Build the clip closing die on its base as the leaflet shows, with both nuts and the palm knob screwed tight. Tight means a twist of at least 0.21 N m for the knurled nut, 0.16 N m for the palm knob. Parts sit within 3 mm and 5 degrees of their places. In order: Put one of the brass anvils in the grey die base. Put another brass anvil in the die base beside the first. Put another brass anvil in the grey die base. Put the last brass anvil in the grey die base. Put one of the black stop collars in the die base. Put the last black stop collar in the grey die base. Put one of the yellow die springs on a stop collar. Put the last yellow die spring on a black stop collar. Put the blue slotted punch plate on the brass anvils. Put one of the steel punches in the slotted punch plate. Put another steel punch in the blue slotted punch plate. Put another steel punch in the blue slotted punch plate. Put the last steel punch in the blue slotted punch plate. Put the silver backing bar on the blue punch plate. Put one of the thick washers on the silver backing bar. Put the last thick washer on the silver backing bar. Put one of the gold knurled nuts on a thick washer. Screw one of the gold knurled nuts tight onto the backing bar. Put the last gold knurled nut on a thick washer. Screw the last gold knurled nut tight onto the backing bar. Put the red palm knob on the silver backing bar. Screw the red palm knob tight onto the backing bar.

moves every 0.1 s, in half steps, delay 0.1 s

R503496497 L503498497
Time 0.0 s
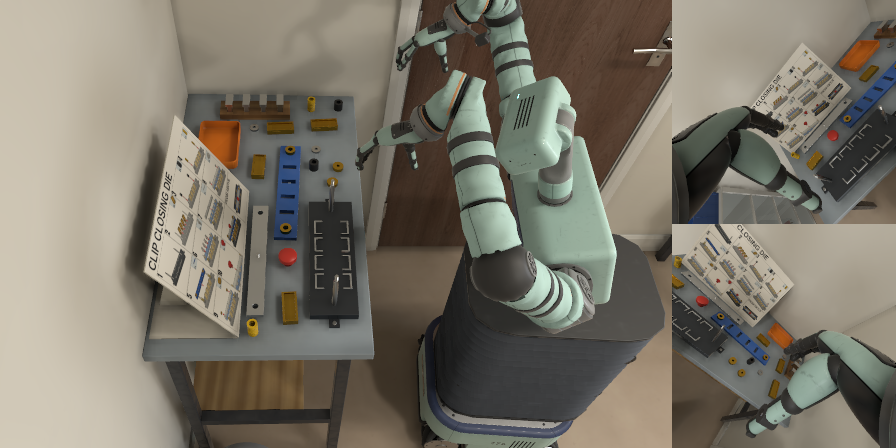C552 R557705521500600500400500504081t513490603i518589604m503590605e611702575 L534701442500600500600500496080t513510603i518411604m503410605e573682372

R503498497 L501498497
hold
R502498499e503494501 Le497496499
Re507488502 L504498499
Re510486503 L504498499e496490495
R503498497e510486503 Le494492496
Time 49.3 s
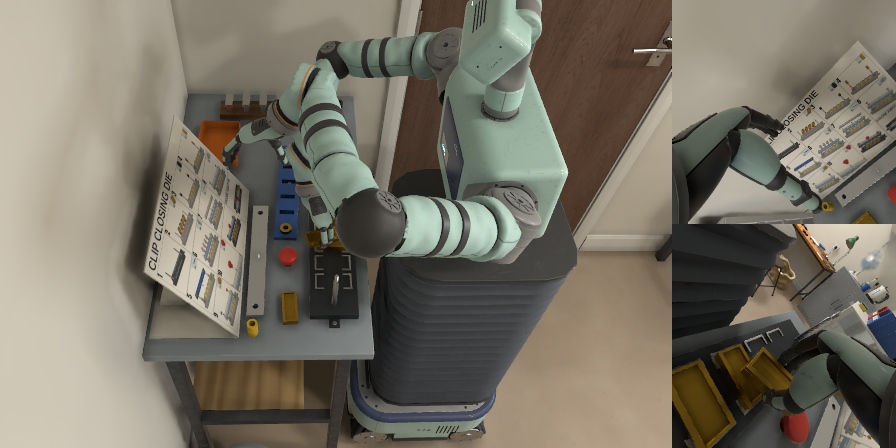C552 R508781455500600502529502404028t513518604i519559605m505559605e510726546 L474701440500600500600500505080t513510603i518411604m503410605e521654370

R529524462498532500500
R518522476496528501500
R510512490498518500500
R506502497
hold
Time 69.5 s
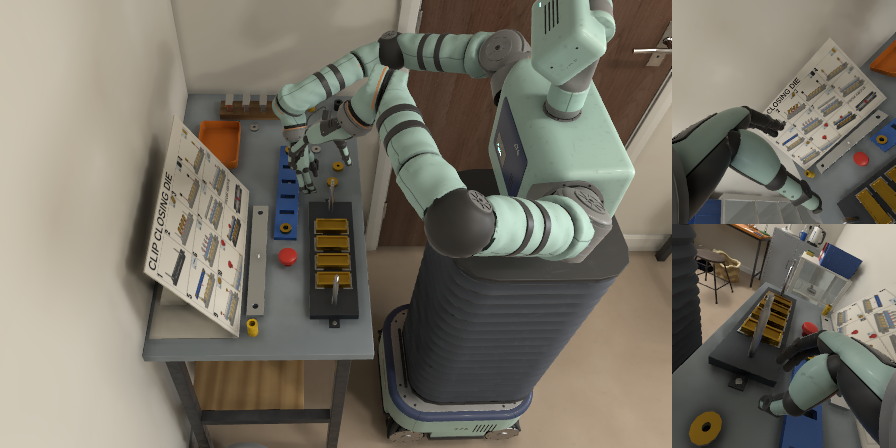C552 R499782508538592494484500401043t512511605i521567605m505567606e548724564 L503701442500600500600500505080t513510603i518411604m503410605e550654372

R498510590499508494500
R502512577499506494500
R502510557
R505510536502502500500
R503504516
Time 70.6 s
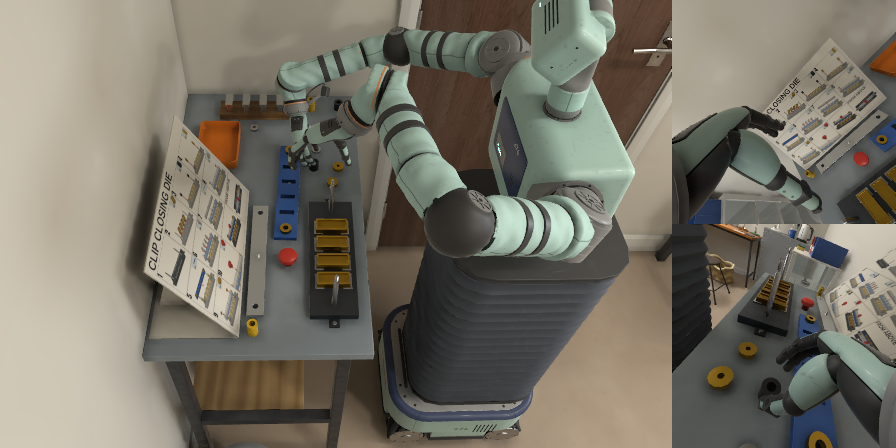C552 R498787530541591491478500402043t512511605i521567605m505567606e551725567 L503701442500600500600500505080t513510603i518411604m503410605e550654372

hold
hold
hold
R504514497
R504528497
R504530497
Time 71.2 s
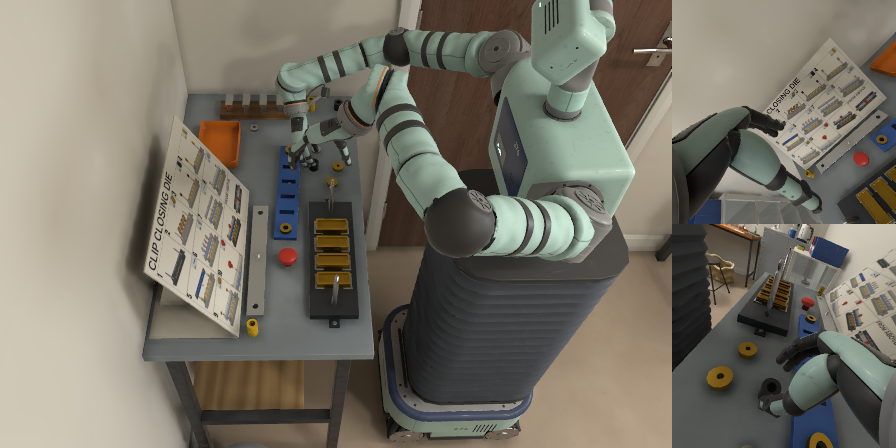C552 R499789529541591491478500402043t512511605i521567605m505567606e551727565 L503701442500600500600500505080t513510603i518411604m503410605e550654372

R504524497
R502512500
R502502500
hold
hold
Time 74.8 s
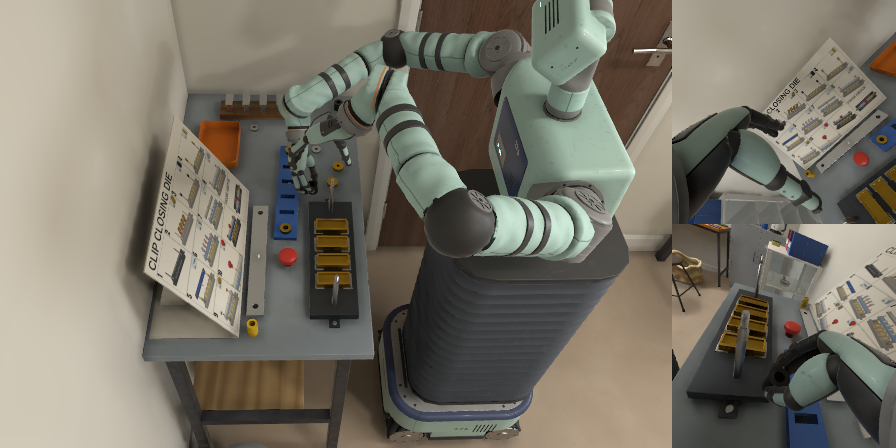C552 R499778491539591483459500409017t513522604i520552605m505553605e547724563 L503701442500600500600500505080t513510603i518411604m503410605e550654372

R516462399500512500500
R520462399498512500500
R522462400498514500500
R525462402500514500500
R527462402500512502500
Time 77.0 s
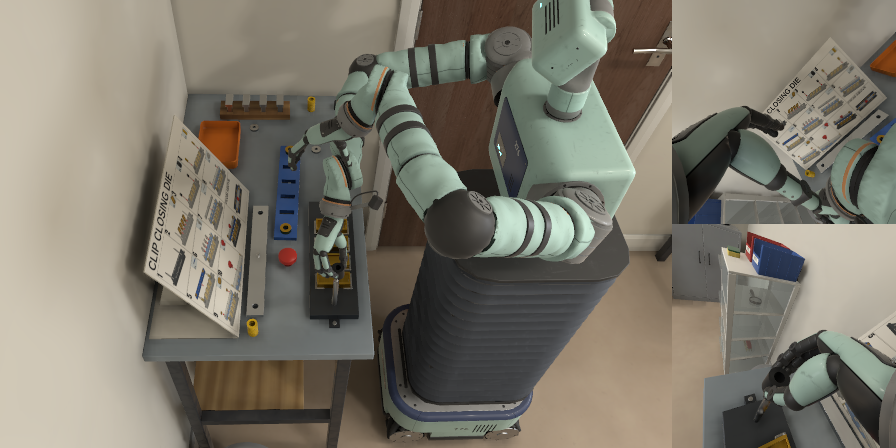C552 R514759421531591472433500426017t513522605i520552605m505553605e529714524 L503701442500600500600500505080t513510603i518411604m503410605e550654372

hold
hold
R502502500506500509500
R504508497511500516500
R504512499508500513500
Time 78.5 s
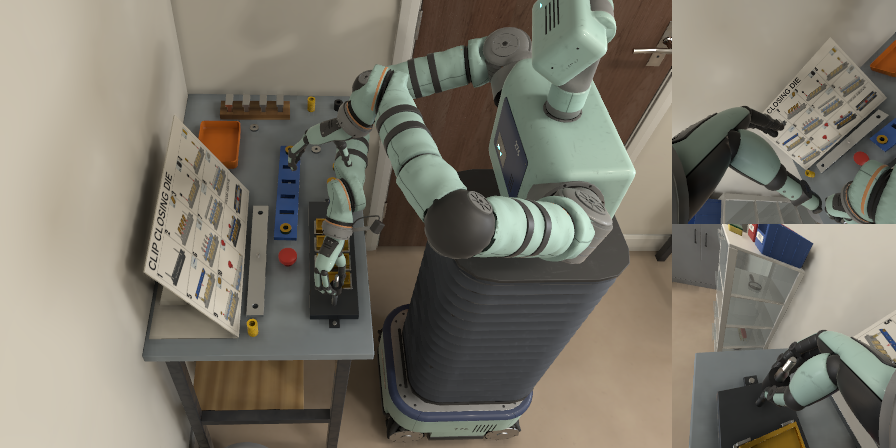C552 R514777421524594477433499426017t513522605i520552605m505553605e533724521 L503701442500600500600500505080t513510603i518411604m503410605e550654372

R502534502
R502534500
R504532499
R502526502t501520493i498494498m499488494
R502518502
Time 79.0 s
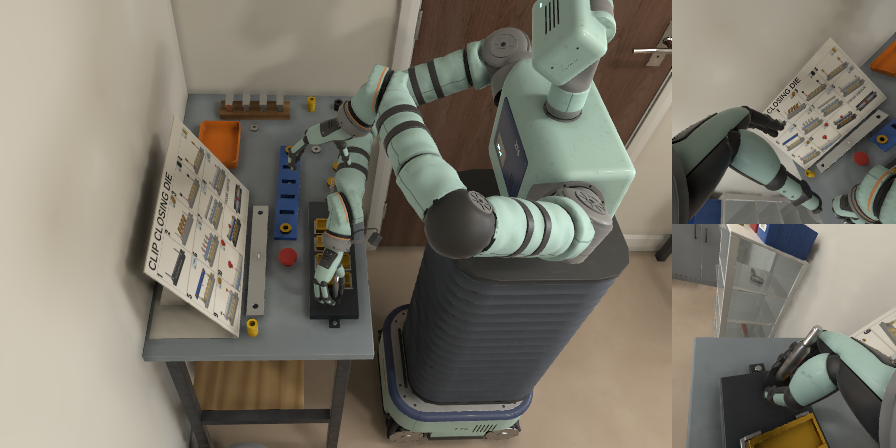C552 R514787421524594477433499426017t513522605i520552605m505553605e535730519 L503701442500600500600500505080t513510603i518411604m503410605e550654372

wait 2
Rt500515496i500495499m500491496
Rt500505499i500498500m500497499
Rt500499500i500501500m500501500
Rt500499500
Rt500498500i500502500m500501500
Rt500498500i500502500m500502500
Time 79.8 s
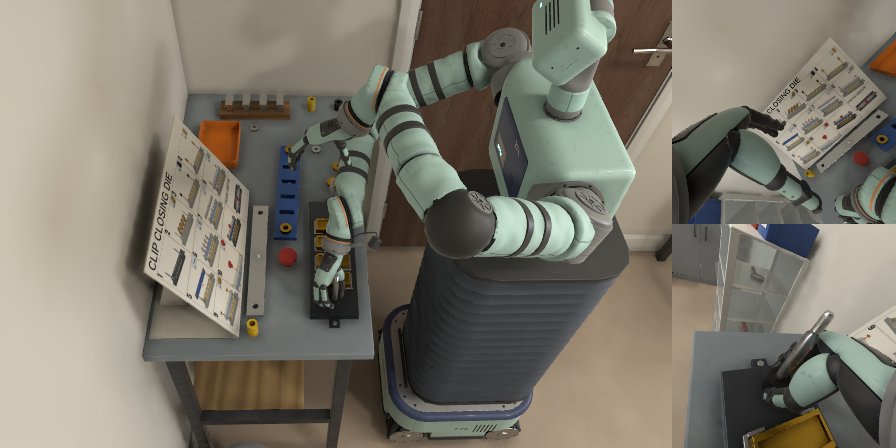C552 R514789421524594477433499426023t513519605i520555605m505555605e535730519 L503701442500600500600500505080t513510603i518411604m503410605e550654372

Rt500495500i500506500m500507500
Rt500493500i500509500m500510500
Rt500495500
Rt500498500
Ri500502500
Rm501500500
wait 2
R497480507t500498500i500502500m500502500
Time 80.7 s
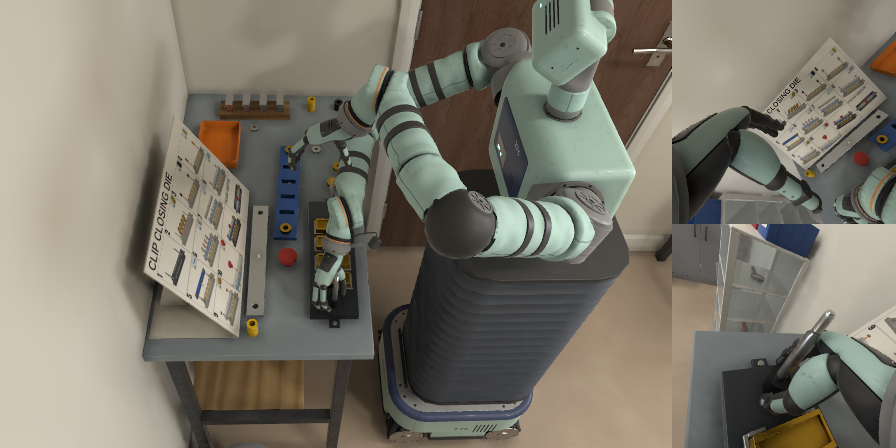C552 R514789421524594477433499426038t513514605i520564605m506565605e535730519 L503701442500600500600500505080t513510603i518411604m503410605e550654372

R492460512
R488452514
R486450521
R481452538500498500500
R478456557500494500500
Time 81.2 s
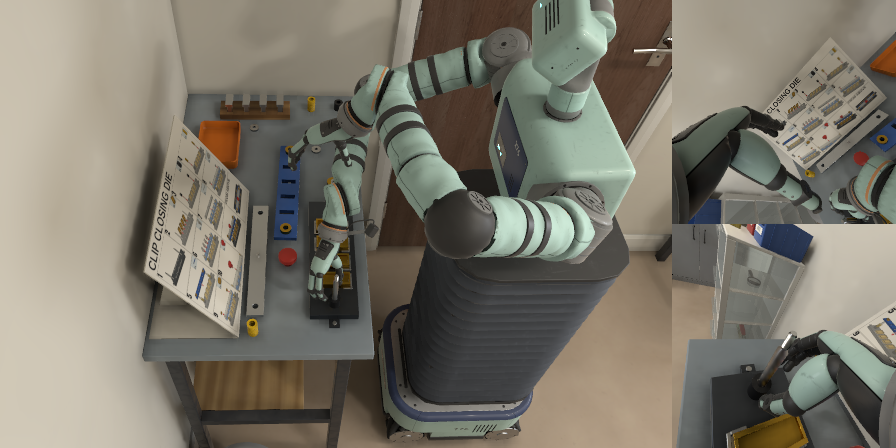C552 R510779426524594477433498426042t513512605i520566605m506567605e532723525 L503701442500600500600500505080t513510603i518411604m503410605e550654372

R480462577500482498500
R486468590500470498500
R500474598498462498500
R515480601498460498500
R531484600500460498500
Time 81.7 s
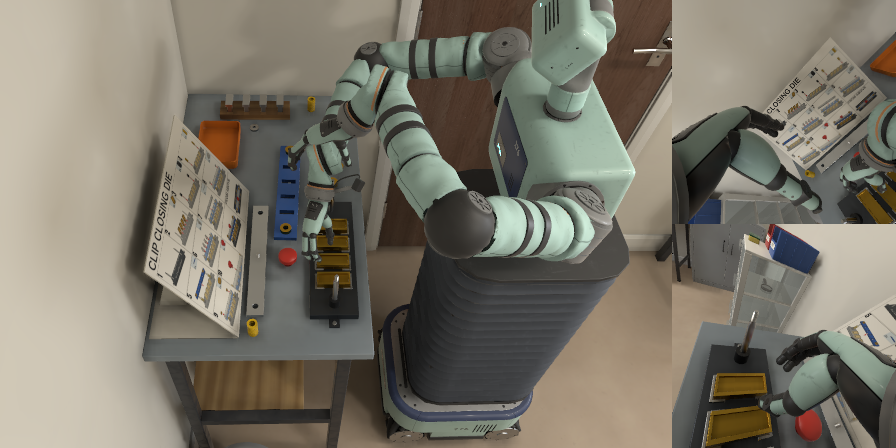C552 R507771449529594482452498412042t513512605i520566605m506567605e534716546 L503701442500600500600500505080t513510603i518411604m503410605e550654372

R542488598501462496500
R548492597501462496500
R548494597499462496500
R548498597499462496500
R546502597501462496500
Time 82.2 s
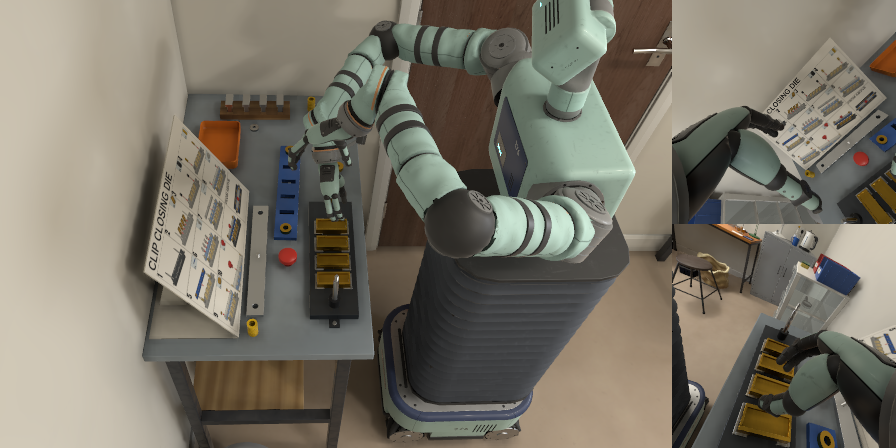C552 R519768476534594493485498401042t513512605i520566605m506567605e545715564 L503701442500600500600500505080t513510603i518411604m503410605e550654372

R538506599501460496500
R533508600501460496500
R523512602502460498500
R513516601504460497500
R502520601504462497500e506488511
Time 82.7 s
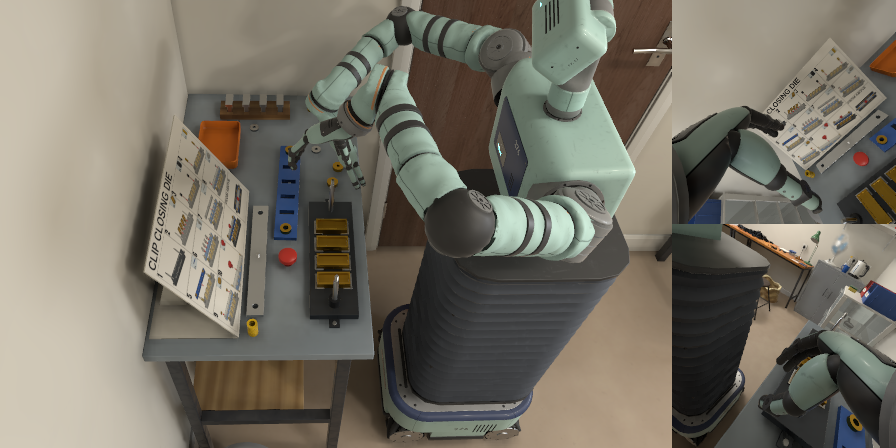C552 R527771504536593506521498402042t513512605i520566605m506567605e553713574 L503701442500600500600500505080t513510603i518411604m503410605e550654372

R493522603504462497500
R484524603504462497500
R480524601504462497500
R478524600504462497500
R473524598504462499500
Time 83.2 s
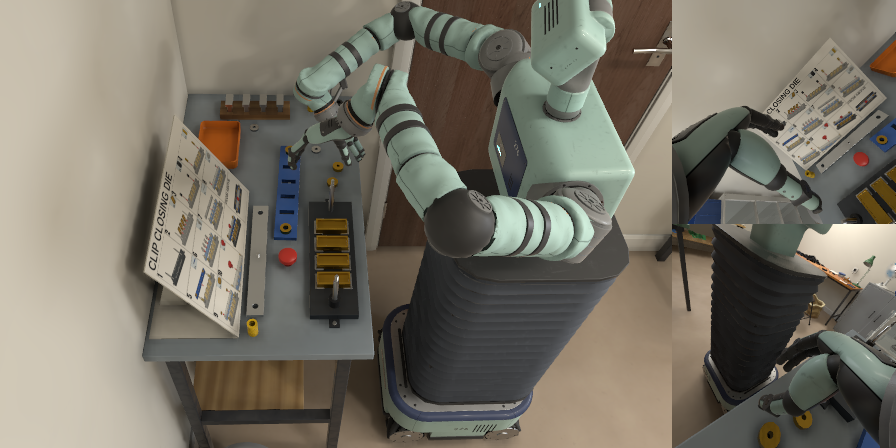C552 R524778532534592519554498416042t513512605i520566605m506567605e553712574 L503701442500600500600500505080t513510603i518411604m503410605e550654372

R473522598504462499500
R476520600504462499500
R478518600504462501500
R482514603504462501500
R489510604504462501500
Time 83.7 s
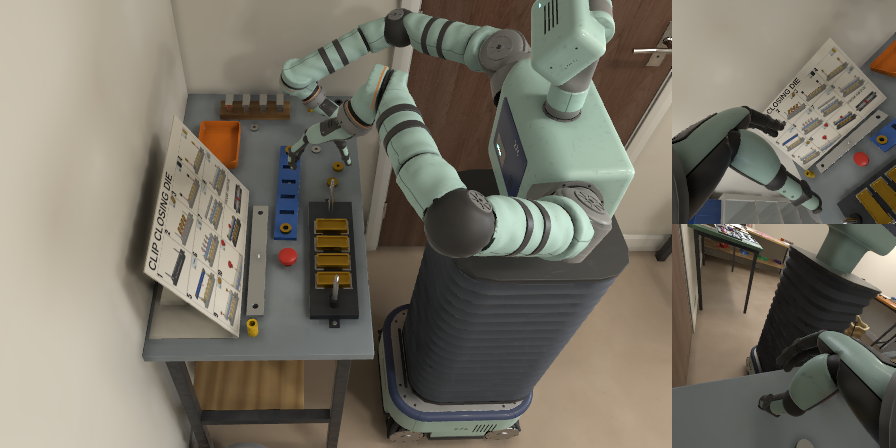C552 R516784560525592530579498439042t513512605i520566605m506567605e550715570 L503701442500600500600500505080t513510603i518411604m503410605e550654372

R493506603506460501500
R497504596506460501500
R503502585504462501500
R506502564504468499500
R506502544504474499500
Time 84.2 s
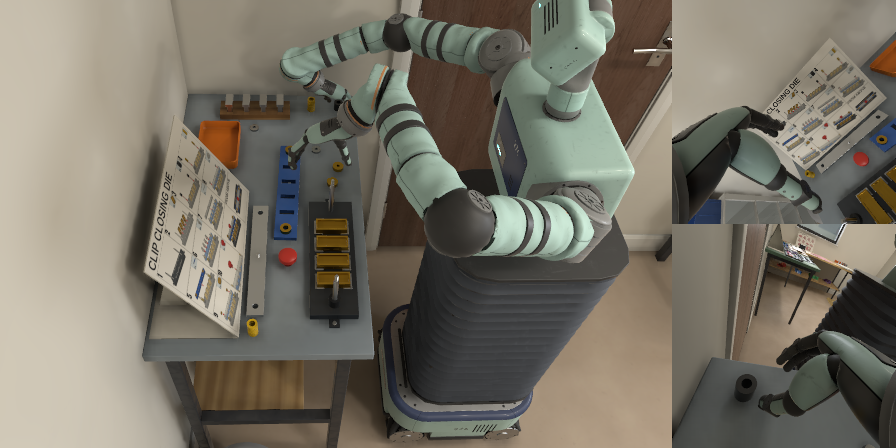C552 R515786586513591539595500469042t513512605i520566605m506567605e552718571 L503701442500600500600500505080t513510603i518411604m503410605e550654372

R506500521
R503498506502496502500
hold
hold
hold
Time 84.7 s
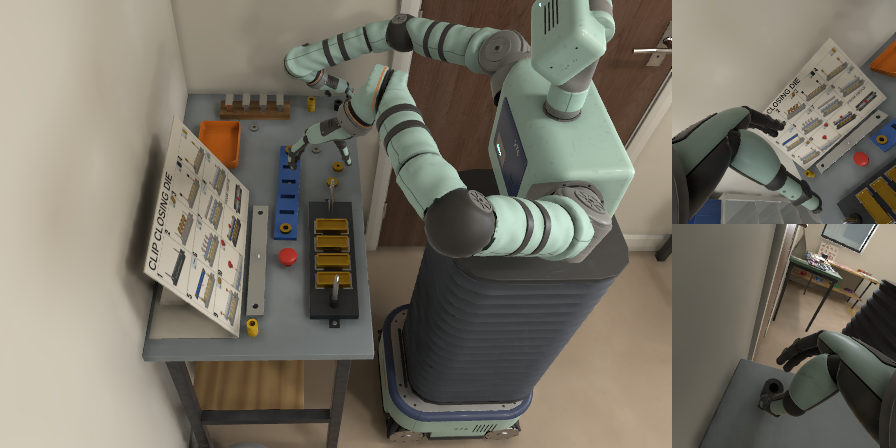C552 R515787591509591541597500478042t513512605i520566605m506567605e553718572 L503701442500600500600500505080t513510603i518411604m503410605e550654371

hold
R504496497
R503496495
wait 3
R504510497
R505526495
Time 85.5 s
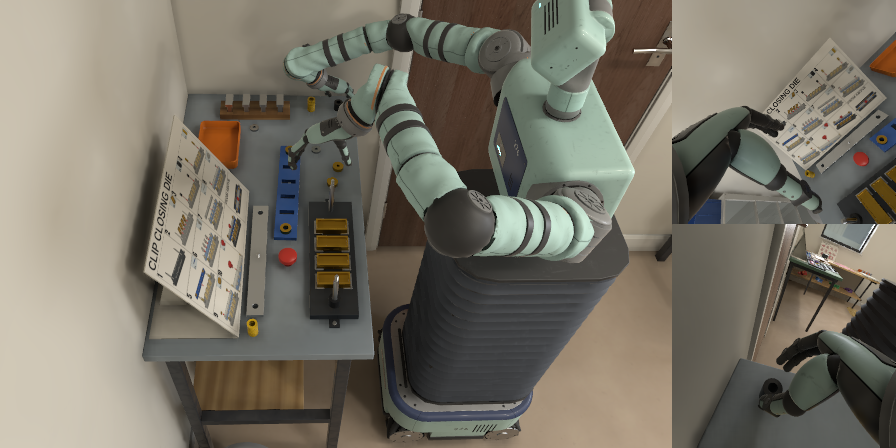C552 R515787591509591541597500478042t513512605i520566605m506567605e553719572 L503701442500600500600500505080t513510603i518411604m503410605e550654372

R505530495
R504524497
R502512498
hold
hold
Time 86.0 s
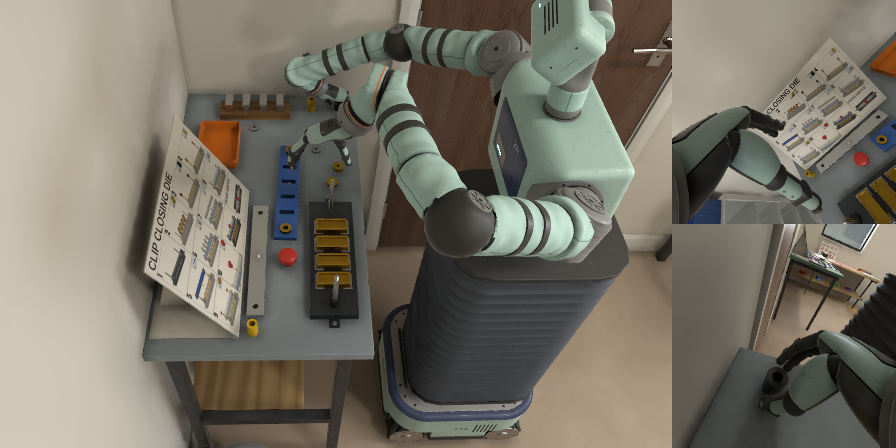C552 R515794590510591541597500478042t513512605i520566605m506567605e552723569 L503701442500600500600500505080t513510603i518411604m503410605e550654372

hold
Rt500506500i500495500m500495500
hold
Rm500495500
Rt500505500i500496500m500495500
Rt500504500i500496500m500495500
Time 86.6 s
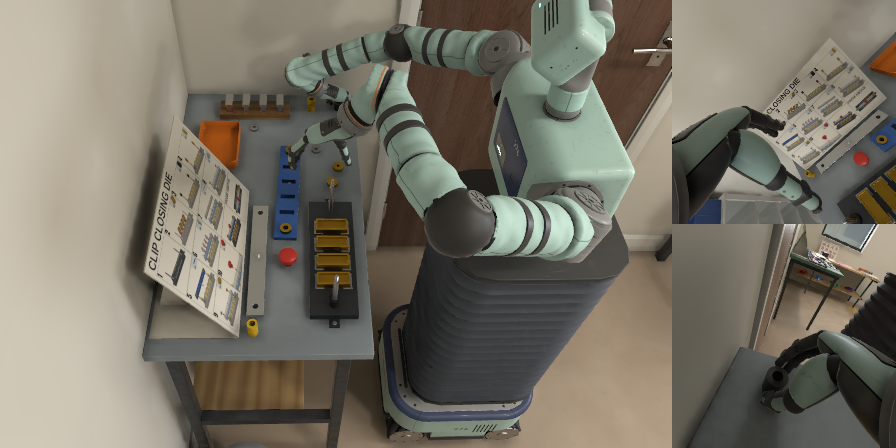C552 R515794590509591541597500478031t513517605i520561605m505561605e552723569 L503701442500600500600500505080t513510603i518411604m503410605e550654372

Rt500504500i500496500m500495500
Rt500505500i500496500m500495500
Rt500505500i500496500m500495500
Rt499500500i500496500
Rt500503499i500499500m500498499
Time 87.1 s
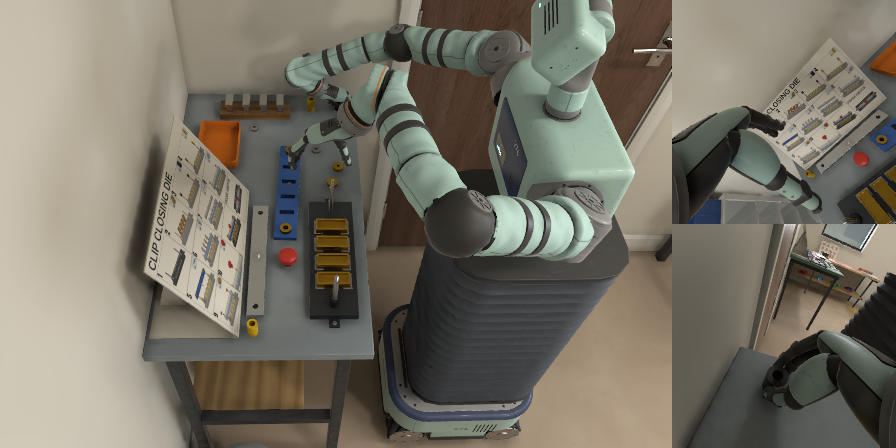C552 R515794590509591541597500478021t513522605i520556605m506555606e552723569 L503701442500600500600500505080t513510603i518411604m503410605e550654372

Rt501512497i500497499m500495498
Rt502520494i499494498m499492497
Rt502521493i499492497m499490496
Rt502520493i499490497m499489495
hold
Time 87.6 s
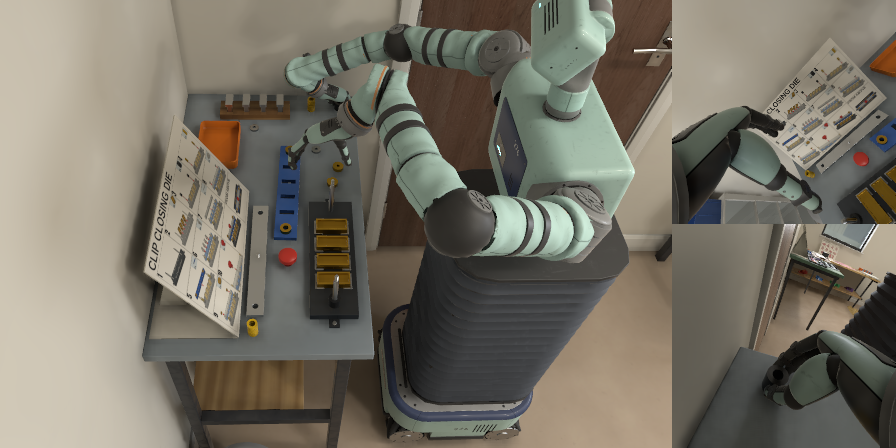C552 R515794590509591541597500478018t513524604i520555605m505554606e552723569 L503701442500600500600500505080t513510603i518411604m503410605e550654372

Rt501513496i499493498m500491496
hold
R504490497m500492497
R504476497500504500500t501514496
R502470487500512500500
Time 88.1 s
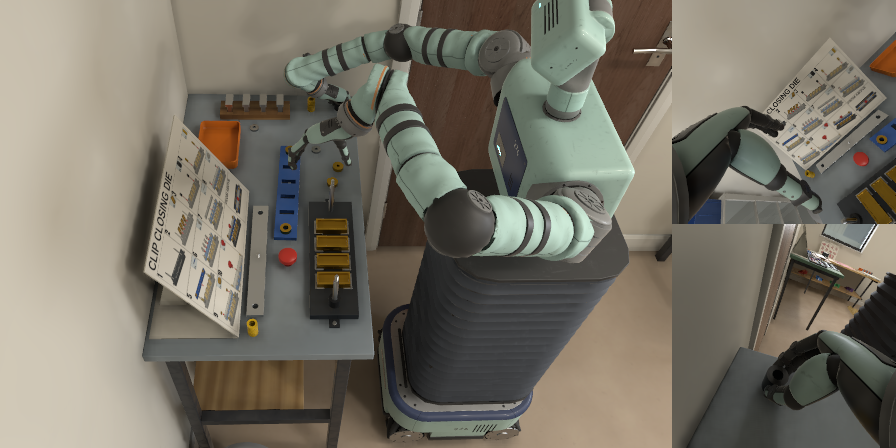C552 R515793590510591541597500477018t513524604i520555605m505554606e552722570 L503701442500600500600500505080t513510603i518411604m503410605e550654372

R502476469500520500500
R503480449500528502500
R503480428500536502500t501516495i499492498m500491496
R504478414500538502500t501518494i499491498m500490496
R507478405498540500500t501520493i498490497m499489495
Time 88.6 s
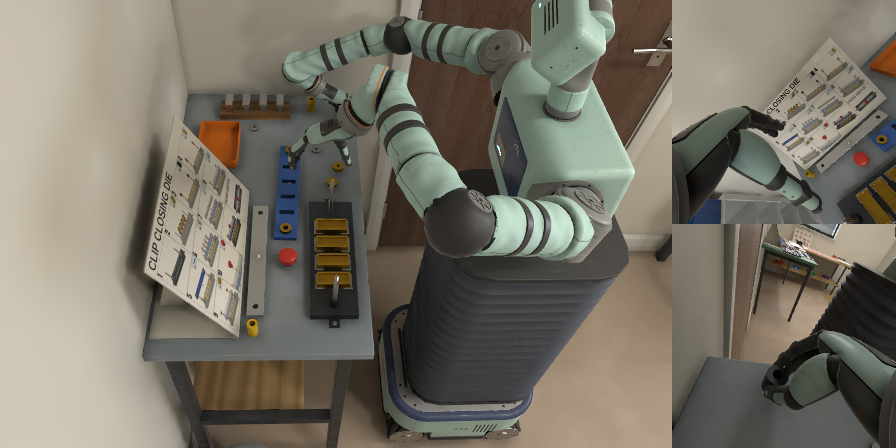C552 R515787577518591538589502454018t513524604i520555605m506554606e551717570 L503701442500600500600500505080t513510603i518411604m503410605e550654372

R511480402498540500500
R511480402498540500500t502520493
R511478404498540500500
R509474403498540500500
R504468402498540500500
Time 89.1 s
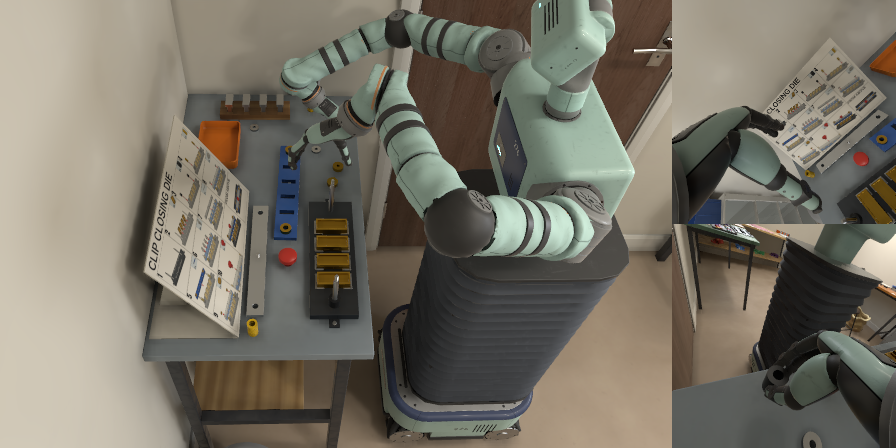C552 R518782551530591530567502425018t512524604i519555605m505554605e551714572 L503701442500600500600500505080t513510603i518411604m503410605e550654372

R499462405500540500500
R495456405498540500500e491482496
R493452406498538500500
R489448406498538500500
R487446407496540499500
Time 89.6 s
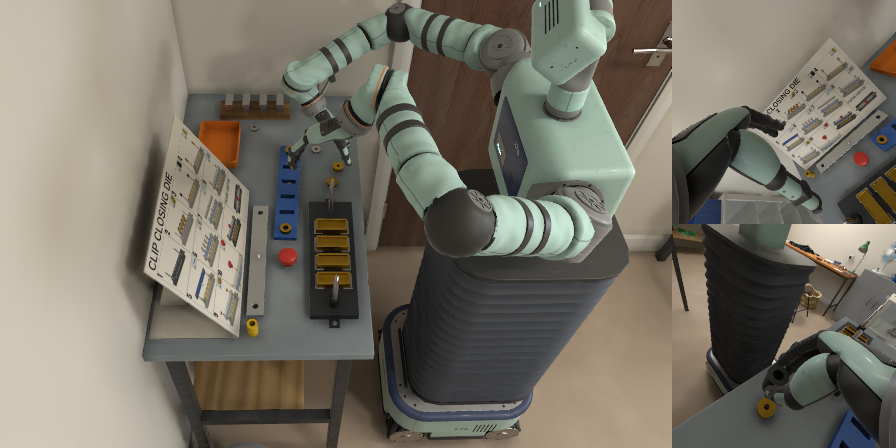C552 R516772525538591518536503407018t512524604i519555605m505554605e549710571 L503701442500600500600500505080t513510603i518411604m503410605e550654372

R485448407496540499500
R485452405498540500500
R487458407498540500500
R490468412496538501500
R493478426496536501500
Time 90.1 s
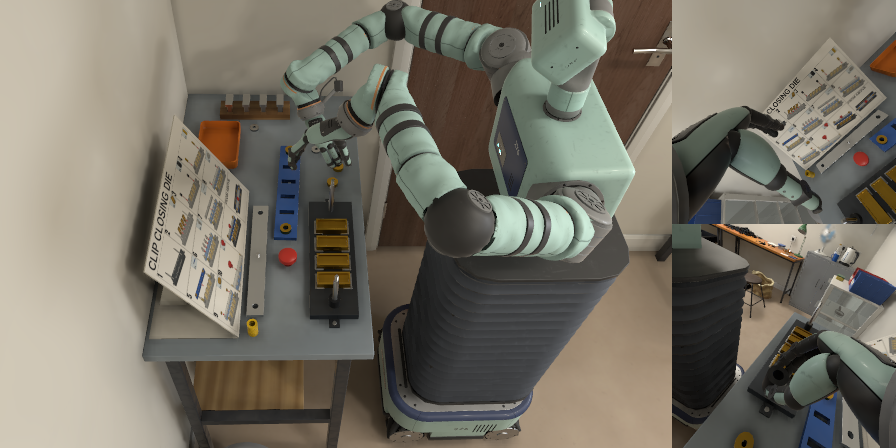C552 R512760499542591501500502400018t512524604i519555605m505554605e545708568 L503701442500600500600500505080t513510603i518411604m503410605e550654372

R496490448496534501500
R500496467498524500500
R501498486498512502500
Rt502516495i499492497m500491496
Rt501513496i500493498m501492497
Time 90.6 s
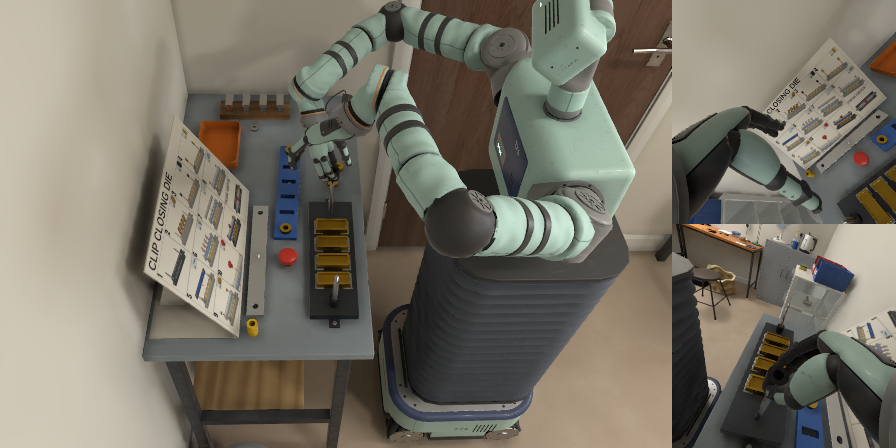C552 R511758489541591491479500402018t512524604i519555605m505554605e546708568 L503701442500600500600500505080t513510603i518411604m503410605e550654372

hold
Rm500492497
hold
R502502500499500504500
R500508500498500509500
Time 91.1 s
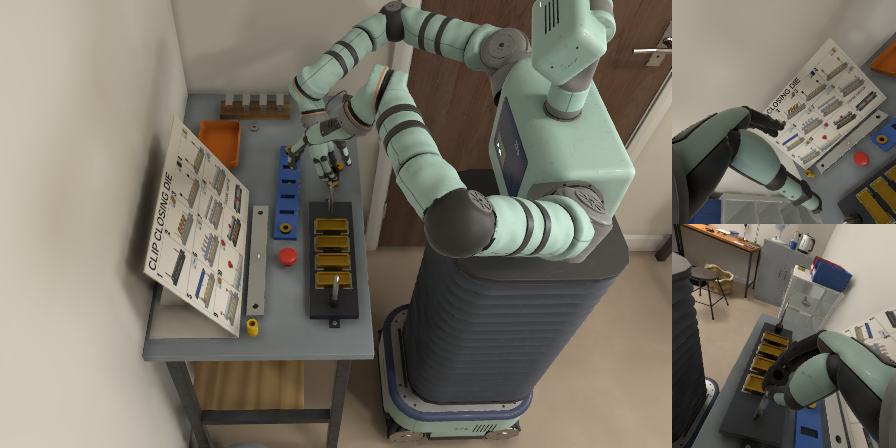C552 R511758489541591491479500402018t512524604i520555605m506554606e546708568 L503701442500600500600500505080t513510603i518411604m503410605e550654372

R500510500e500504500
R502514500e497504496
R502524498
R502530498
R504534499
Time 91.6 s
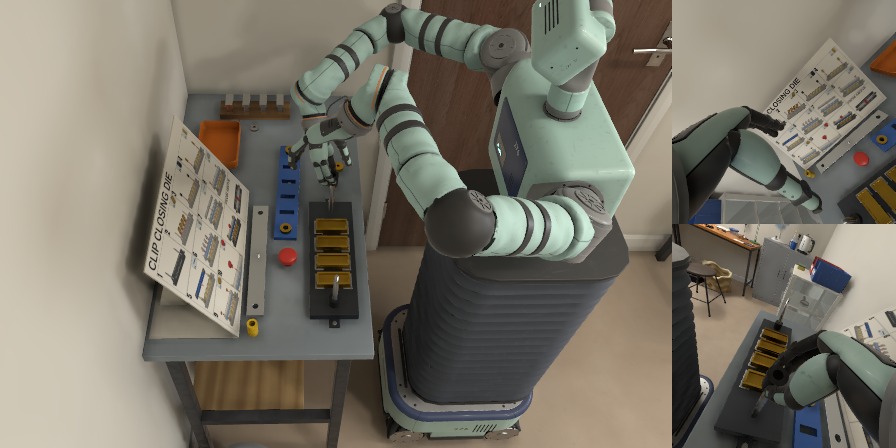C552 R510764489538592490479498402018t512524604i520555605m505554606e546711568 L503701442500600500600500505080t513510603i518411604m503410605e550654372

R502536500
R502536500
R502536500t502514496i498493498
R502536500
R502536500
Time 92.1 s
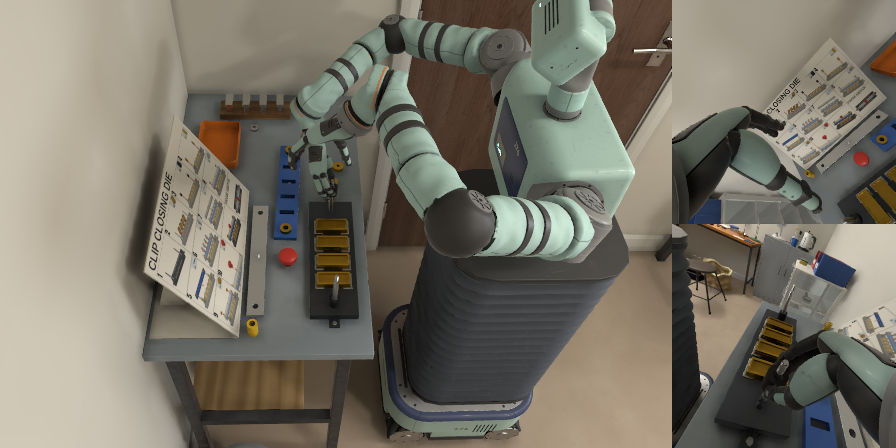C552 R510775489538592490479498402018t513524604i520555605m505554606e547718566 L503701442500600500600500505080t513510603i518411604m503410605e550654372

R504536499
R504536499
R502536500
R502534500t502515496i499492498m500491496
R504526499t502517495i499491497m500490496
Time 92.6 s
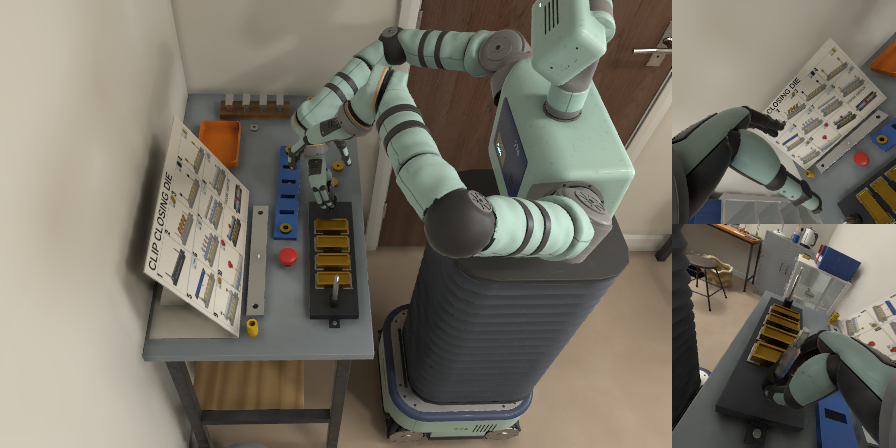C552 R510786489538592490479498402018t513524604i519555605m505554606e547724563 L503701442500600500600500505080t513510603i518411604m503410605e550654372

R504518499t502515496i499492498m500491497
hold
R502500500t502517495i499491498m499490496
Rt502519494i499491497
Rt502520494i499490497m499489495
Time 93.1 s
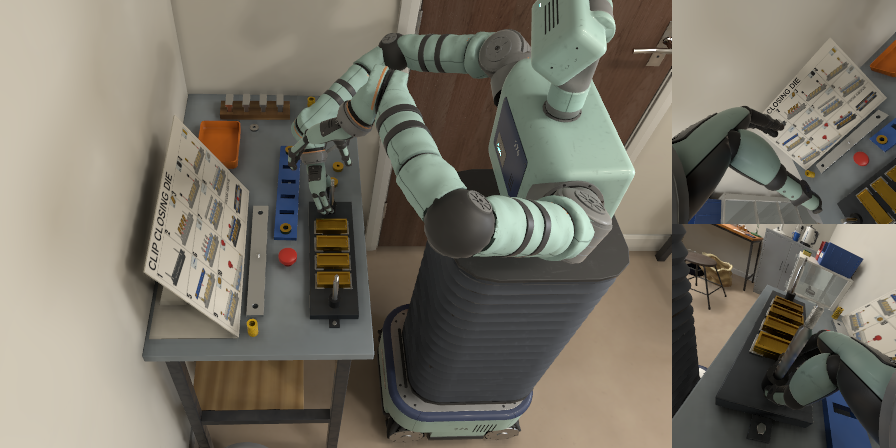C552 R510789489538592490479498402018t513524604i519555605m506554606e548726562 L503701442500600500600500505080t513510603i518411604m503410605e550654372

Rt501515496i499493498m499492497
Rt500505499i500498500m500497499
Rt500499500i500501500m500501500
Rt500499500i500501500m500502500
Rt500498500i500502500m500502500
Rt500498500i500502500m500503500
Rt500494500i500506500m500507500
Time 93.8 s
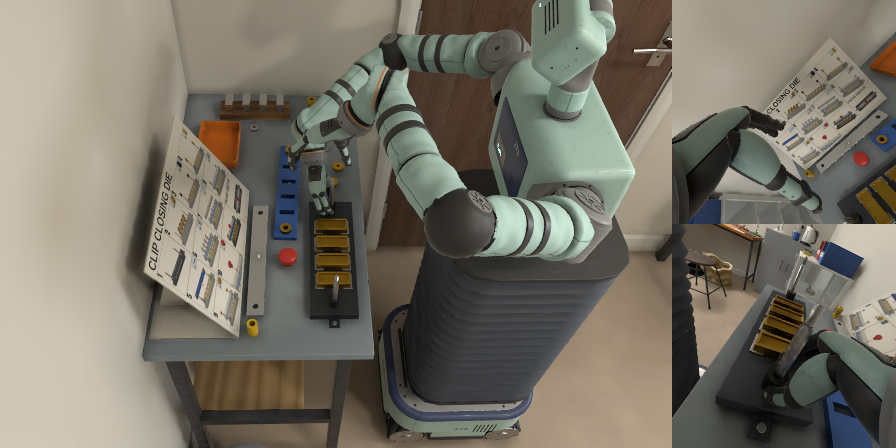C552 R510789489538592490479498402023t513521605i520557605m506557606e548726562 L503701442500600500600500505080t513510603i518411604m503410605e550654372

Rt500493500i500507500m500509500
Rm500506500
hold
hold
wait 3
R496478501t500499500i500501500
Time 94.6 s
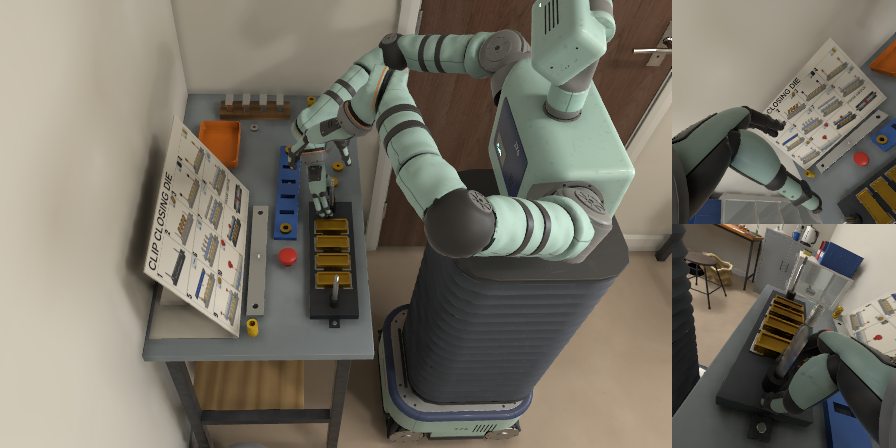C552 R510789489538592490479498402037t513514605i520564605m506565606e548726562 L503701442500600500600500505080t513510603i518411604m503410605e550654372

R488462502
R483456505500508502500e494470509
R479456508501516504500
R476460513501524508500
R471468520503532508500
